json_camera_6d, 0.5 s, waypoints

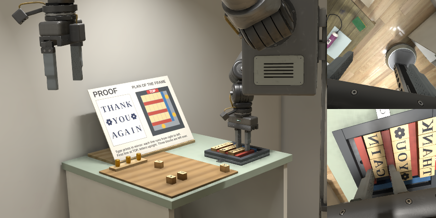R 302 143 2071, 4 98 21, -68 -13 73, 31. L -203 -62 1131, 4 98 21, 26 -21 94, 110. Camera 621, -4 -98 -21
{"right": {"position": [0.302, 0.143, 2.071], "rotation": [-0.736, 0.169, -0.655, -0.675, -0.127, 0.727], "gripper": 0.031}, "left": {"position": [-0.203, -0.062, 1.131], "rotation": [-0.965, -0.013, 0.261, 0.258, -0.210, 0.943], "gripper": 0.110}}

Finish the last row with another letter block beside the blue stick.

{"right": {"position": [0.249, 0.110, 2.044], "rotation": [-0.693, 0.174, -0.699, -0.720, -0.119, 0.684], "gripper": 0.038}, "left": {"position": [-0.203, -0.062, 1.131], "rotation": [-0.965, -0.013, 0.262, 0.259, -0.211, 0.943], "gripper": 0.110}}
